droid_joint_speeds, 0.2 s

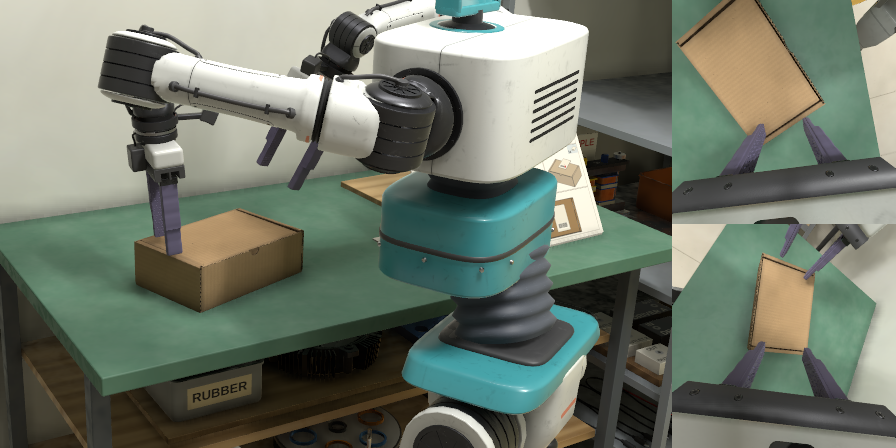R joints 102 47 -99 128 77 -67 3, 432 -95 174, 35 25 -90, 93 -17 32, 68. L joints 101 27 -112 86 106 -72 -71, 501 118 102, -4 -8 -100, -81 58 -2, 68. Torso joints 384. Base. Camera -509 1312 707, 48 -81 -35, -85 -52 4

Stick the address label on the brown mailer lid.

[0.00, -0.01, 0.00, -0.01, 0.00, 0.00, 0.00, 0.47, 0.23, 0.04, 0.10, 0.03, 0.16, -0.23, 0.00, 0.47, 0.003, 0.000, 0.000, 0.00]
